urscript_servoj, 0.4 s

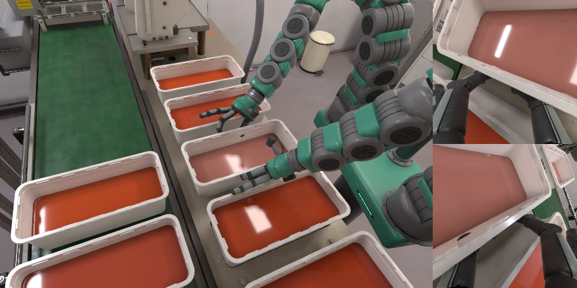R joints 4 4 24 36 20 -4 -47, 594 -104 934, 62 41 -67, 78 -21 59, 54, tips 0 -10 145, 12 20 145, -12 104 128. L joints -14 2 3 36 -7 -3 46, 546 62 932, 57 -23 -79, -76 -51 -40, 54, tips 0 9 147, 12 -21 145, -12 -103 128. Camera 752 430 1558, -15 -62 -77, -99 16 7
servoj([0.0635, 0.0778, 0.4191, 0.6340, 0.3461, -0.0771, -0.8157]) # right
rq_move(145) # right
set_thumb([0.000, -0.010, 0.145]) # right
set_index([0.012, 0.020, 0.145]) # right
set_middle([-0.012, 0.104, 0.128]) # right
servoj([-0.2392, 0.0315, 0.0490, 0.6366, -0.1264, -0.0511, 0.8026]) # left
rq_move(145) # left
set_thumb([0.000, 0.009, 0.147]) # left
set_index([0.012, -0.021, 0.145]) # left
set_middle([-0.012, -0.103, 0.128]) # left

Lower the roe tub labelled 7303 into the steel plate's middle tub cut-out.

servoj([0.0584, 0.0758, 0.4144, 0.6372, 0.3586, -0.0861, -0.8043]) # right
set_thumb([0.000, -0.013, 0.146]) # right
set_index([0.012, 0.015, 0.146]) # right
servoj([-0.2425, 0.0310, 0.0447, 0.6347, -0.1192, -0.0468, 0.8080]) # left
rq_move(153) # left
set_thumb([0.000, 0.009, 0.145]) # left
set_index([0.012, -0.014, 0.145]) # left
set_middle([-0.012, -0.104, 0.128]) # left
